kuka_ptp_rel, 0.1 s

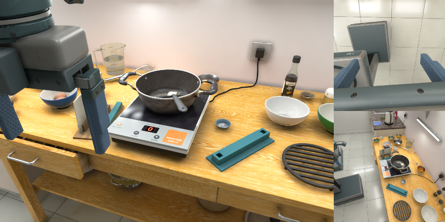R joints 21 -10 -30 125 -6 64 -47, 238 -250 375, 0 0 -100, 0 -100 0, 110. Torso joints 549. Base. Camera 50 -437 552, 81 22 -55, 24 -97 -3

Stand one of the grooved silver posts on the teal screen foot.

PTP_REL {A1 0.03, A2 -0.09, A3 -0.04, A4 0.04, A5 -0.03, A6 0.01, A7 -0.05}
SET_base({forward 18.2, left -0.3, turn_left -1.91})
